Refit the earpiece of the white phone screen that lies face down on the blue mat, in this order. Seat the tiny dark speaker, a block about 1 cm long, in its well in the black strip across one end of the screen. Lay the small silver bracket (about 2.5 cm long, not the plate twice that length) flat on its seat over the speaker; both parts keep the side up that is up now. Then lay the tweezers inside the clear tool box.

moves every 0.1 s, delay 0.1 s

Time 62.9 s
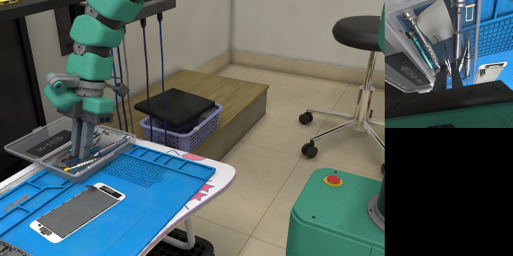C527 R441612434483595474584500447012e497508440

R500487500501502501500
R499480501503505502500
R500470502504508504500
R502461502506510506500
R506461502507510506500
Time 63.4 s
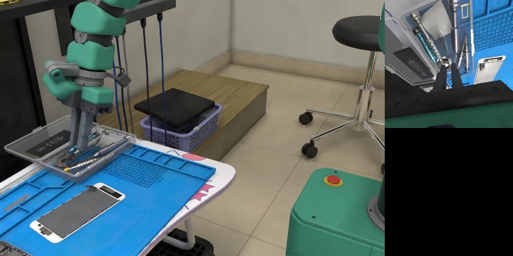C527 R442602434477595480579507439012e500493439

R510464502506509505500e522465495
R512468503505509505500
R514472501505509504500
R513479502505507503500e523485497
R511484503504506503500e515486505
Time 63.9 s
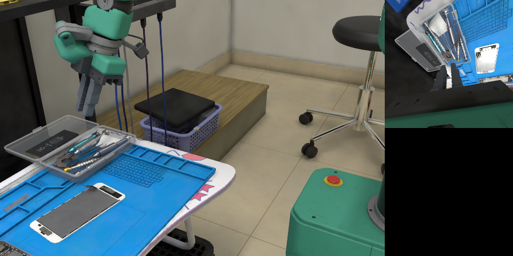C527 R448584435464593495566521428012e514479438

R506490502e507490507
hold
R501499501
hold
R501498499500500500538
